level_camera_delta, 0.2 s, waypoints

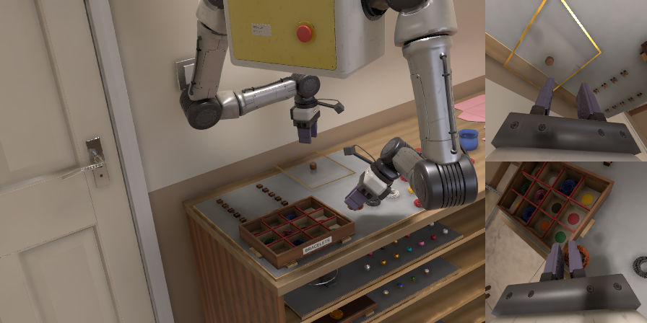R 208 770 1307, -68 73 7, 25 13 96, 12. L 127 715 1637, 0 100 0, -45 0 -89, 40. Base. Camera 864, -5 43 90, 99 11 0

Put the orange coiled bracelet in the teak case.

R454503478493500501494 L500500500 B500500500
